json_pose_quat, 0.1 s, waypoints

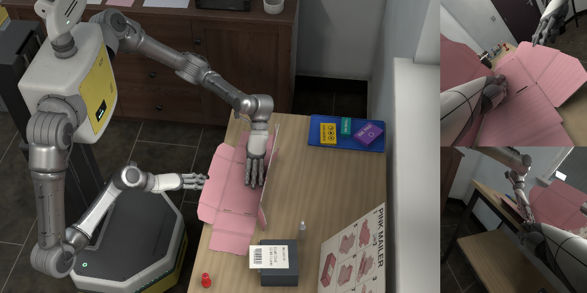R 360 -89 706, 24 11 -97, 89 37 26, 38, tips 30 105 101, 29 155 104, 4 163 112, -19 155 107. L 596 58 710, 2 -12 -99, -5 99 -12, 37, tips 32 -111 93, 29 -157 102, 5 -171 104, -19 -159 102. Base. Camera 806 -1146 2259, -17 63 -76, 98 19 -6
{"right": {"position": [0.360, -0.089, 0.706], "rotation": [0.070, 0.552, 0.823, 0.112], "gripper": 0.038, "thumb": [0.030, 0.105, 0.101], "index": [0.029, 0.155, 0.104], "middle": [0.004, 0.163, 0.112], "ring": [-0.019, 0.155, 0.107]}, "left": {"position": [0.596, 0.058, 0.710], "rotation": [0.007, -0.027, 0.998, -0.060], "gripper": 0.037, "thumb": [0.032, -0.111, 0.093], "index": [0.029, -0.157, 0.102], "middle": [0.005, -0.171, 0.104], "ring": [-0.019, -0.159, 0.102]}, "base": [0.000, 0.000, 0.000]}

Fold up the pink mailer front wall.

{"right": {"position": [0.383, -0.092, 0.748], "rotation": [0.053, 0.555, 0.826, 0.081], "gripper": 0.039, "thumb": [0.031, 0.105, 0.100], "middle": [0.005, 0.166, 0.110], "ring": [-0.019, 0.157, 0.105]}, "left": {"position": [0.594, 0.059, 0.701], "rotation": [0.006, -0.030, 0.999, -0.032], "gripper": 0.040, "thumb": [0.029, -0.101, 0.105], "index": [0.029, -0.154, 0.106], "middle": [0.003, -0.163, 0.114], "ring": [-0.019, -0.155, 0.106]}}
